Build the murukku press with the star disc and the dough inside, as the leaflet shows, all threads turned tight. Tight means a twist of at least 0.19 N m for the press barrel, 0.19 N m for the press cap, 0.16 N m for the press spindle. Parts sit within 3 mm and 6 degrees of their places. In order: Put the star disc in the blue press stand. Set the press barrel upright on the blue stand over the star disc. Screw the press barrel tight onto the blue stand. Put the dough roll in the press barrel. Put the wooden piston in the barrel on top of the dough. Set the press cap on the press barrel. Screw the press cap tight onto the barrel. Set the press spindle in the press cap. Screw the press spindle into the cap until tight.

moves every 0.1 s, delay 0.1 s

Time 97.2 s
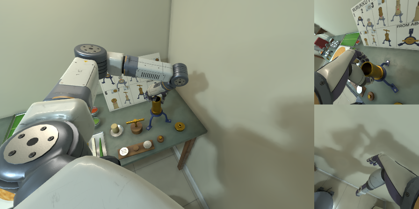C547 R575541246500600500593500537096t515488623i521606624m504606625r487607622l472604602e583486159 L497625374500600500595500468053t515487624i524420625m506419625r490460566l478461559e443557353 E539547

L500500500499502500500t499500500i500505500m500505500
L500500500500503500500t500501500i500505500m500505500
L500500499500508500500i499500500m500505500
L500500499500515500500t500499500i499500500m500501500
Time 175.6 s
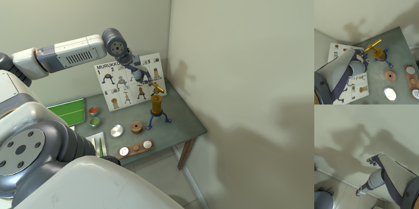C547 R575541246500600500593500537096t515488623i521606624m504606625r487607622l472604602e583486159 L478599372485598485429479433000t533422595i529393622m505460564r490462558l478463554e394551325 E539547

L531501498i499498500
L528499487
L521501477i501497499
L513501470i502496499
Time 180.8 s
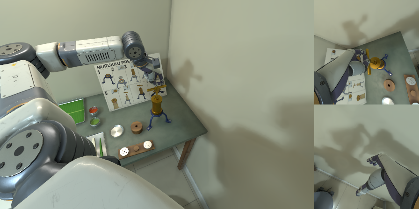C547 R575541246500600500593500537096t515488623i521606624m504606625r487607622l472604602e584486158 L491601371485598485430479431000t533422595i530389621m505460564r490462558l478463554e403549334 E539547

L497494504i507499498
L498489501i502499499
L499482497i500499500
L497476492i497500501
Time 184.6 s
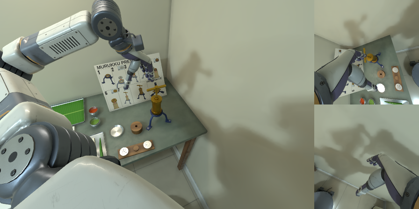C547 R575541246500600500593500537096t515488623i521606624m504606625r487607622l472604602e583486159 L482576349485598485429479433096t515512623i521394624m504393625r488393622l472399604e394549326 E539547

done
